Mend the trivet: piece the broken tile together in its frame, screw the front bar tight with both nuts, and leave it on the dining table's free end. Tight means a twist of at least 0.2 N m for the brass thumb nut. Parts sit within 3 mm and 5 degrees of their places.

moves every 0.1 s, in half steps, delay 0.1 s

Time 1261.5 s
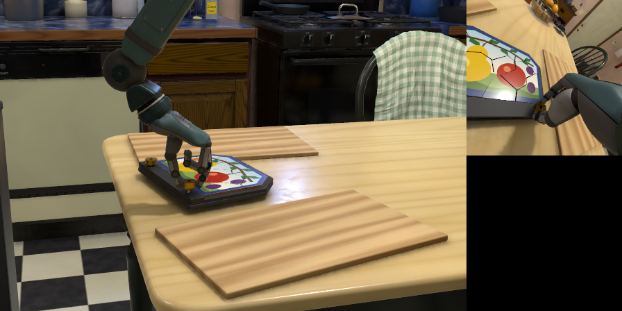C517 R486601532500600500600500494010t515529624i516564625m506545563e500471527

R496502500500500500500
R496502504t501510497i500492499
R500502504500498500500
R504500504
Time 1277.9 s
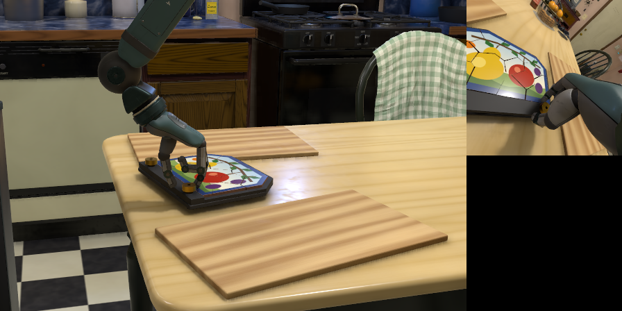C517 R484602535500600500600500497017t517526624i516572626m506543574e500473530

R492500463500516500500i500497500
R498500468500514500500i499496500
R532500480500506500500t499499500
R544500501500498500500
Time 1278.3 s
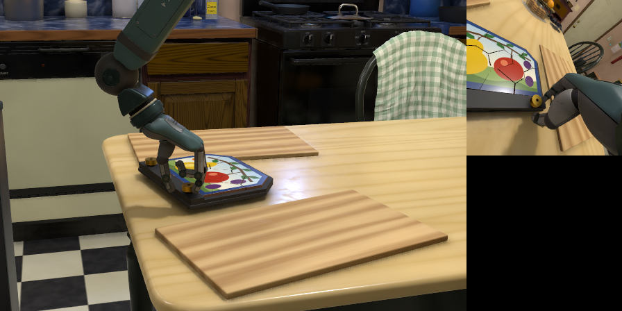C517 R486602529500600500599500489016t516525624i515569626m506543574e500472523

R517500522500490500500
R498500534500486500500i500500499
R508500537500486500500t504502501
R501500530500488500500t505503500i500501500
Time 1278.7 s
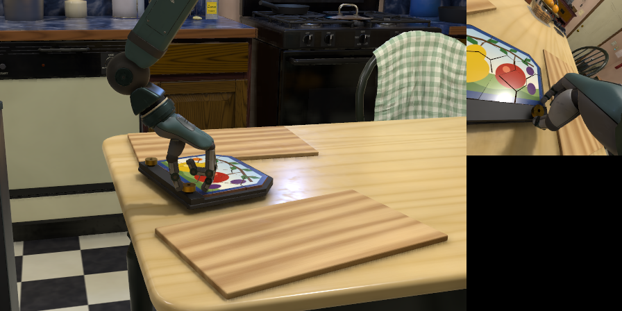C517 R488602534500600500600500497022t511519625i515569625m506543574e501471530

R468500518t506507500
R458500499500502500500
R484500480500510500500t500501500
R500500466500514500500
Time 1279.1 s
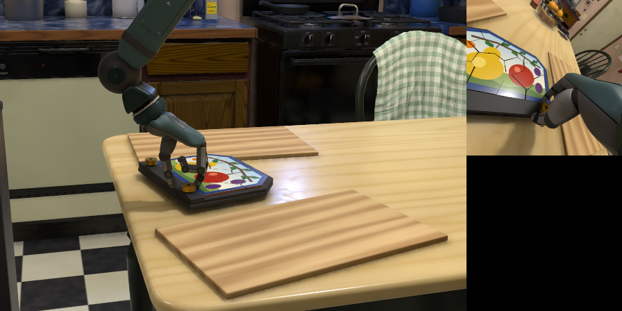C517 R484602535500600500600500497017t516526625i516571626m506543574e500473530

R490500461500516500500
R500500468500514500500i500496500
R534500482500506500500
R542500501500498500500i500498500
